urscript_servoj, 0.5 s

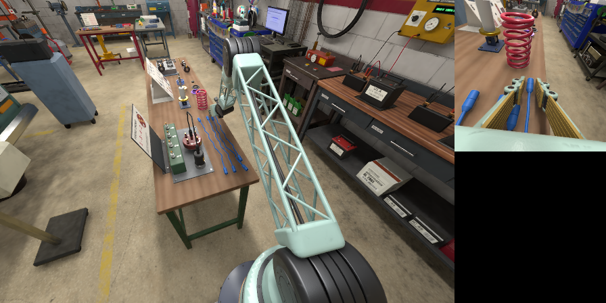R joints 9 67 80 -20 -24 13, 1206 -142 829, 82 0 -57, 0 -100 -1, 30. Torso joints 154. Camera 55 181 1585, 65 -25 -72, -36 -93 0
servoj([0.1582, 1.1748, 1.3949, -0.3404, -0.4105, 0.2324])
rq_move(212)
set_torso([0.154])

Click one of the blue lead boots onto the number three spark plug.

servoj([0.1563, 1.1751, 1.3941, -0.3274, -0.4057, 0.2148])
rq_move(255)
